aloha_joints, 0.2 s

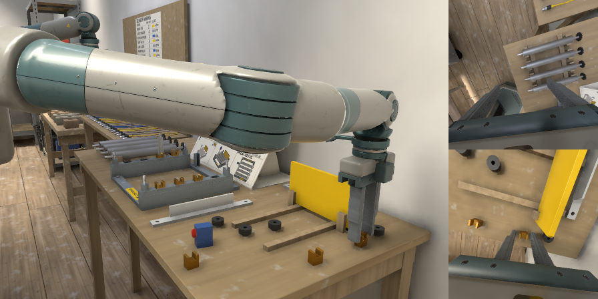R joints 75 61 -78 68 -96 86 -80, 640 -597 30, 0 0 -100, 100 -7 1, 40. L joints 107 69 -89 110 -79 103 -66, 514 435 250, 0 0 -100, 95 -31 0, 128. Torso joints 677. Base. Camera -27 -907 375, 65 72 -24, 74 -67 1
[1.866, 1.207, -1.557, 1.913, -1.376, 1.803, -1.153, 1.00, 1.309, 1.068, -1.363, 1.183, -1.682, 1.494, -1.399, 0.31, 0.677, 0.000, 0.000, 0.000]

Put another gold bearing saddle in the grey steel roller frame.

[1.865, 1.207, -1.557, 1.913, -1.376, 1.803, -1.153, 1.00, 1.305, 1.068, -1.363, 1.182, -1.682, 1.489, -1.399, 0.31, 0.677, 0.000, 0.000, 0.000]
